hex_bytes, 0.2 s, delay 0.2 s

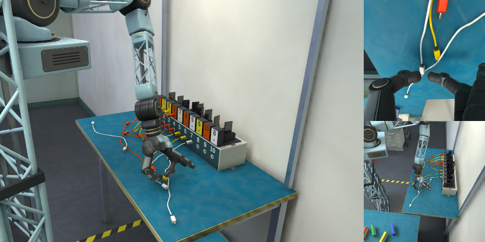R -51 652 1033, 24 94 -23, 83 -7 55, 13, tips 0 -19 157, 30 125 157, 0 17 160, -30 125 157. Camera 1493, 1 37 93, 100 -4 0

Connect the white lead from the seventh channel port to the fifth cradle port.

81D7DF85D73671073FEA1800800800800800800800800800800800800
